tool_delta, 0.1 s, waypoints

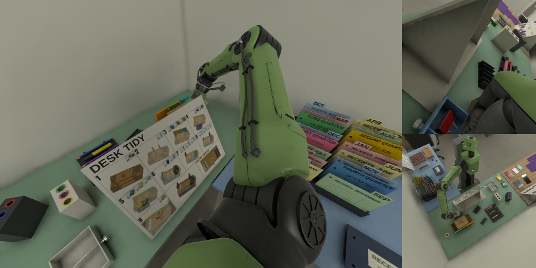R -33 437 546, -9 99 14, -63 5 -78, 0, tips 22 46 81, 17 52 126, 6 44 75, -10 40 67. Base. Head -49 46. Camera 534, 0 72 70, 100 0 0

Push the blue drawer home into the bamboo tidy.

R517498512492490484500t499498499i501496499m500500500r500500500 B500500500 E502500
